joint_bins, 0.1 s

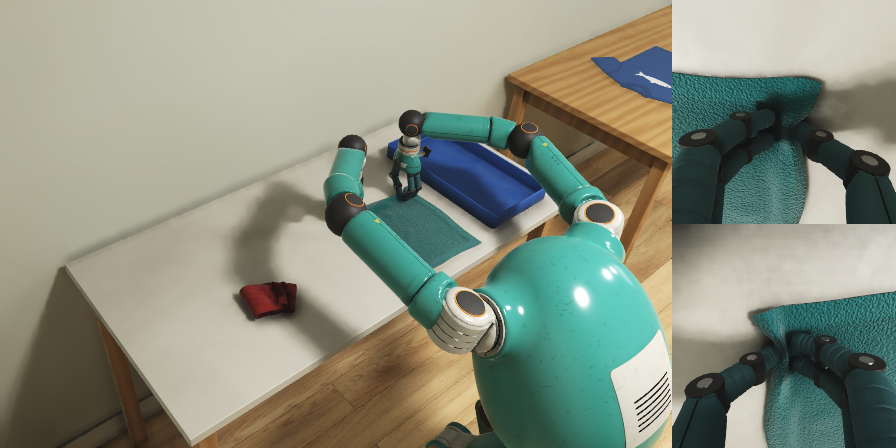R joints 120 52 -79 70 96 -90 -135, 632 -157 818, -1 -1 -100, -100 1 1, 11, tips 0 -13 146, 12 15 146, -12 15 146. L joints 130 38 -95 61 -71 83 48, 633 53 818, 0 0 -100, 100 -1 0, 15, tips 0 17 145, 12 -16 146, -12 -16 146. Torso joints 319. Base. Camera -370 977 1976, 57 -50 -65, -63 -78 5

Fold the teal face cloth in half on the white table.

128 128 128 129 128 128 129 3 128 129 127 128 128 128 128 127 128 128 129 128 130 128 128 129 18 128 127 127 128 129 127 128 129 127 128 128 128 128
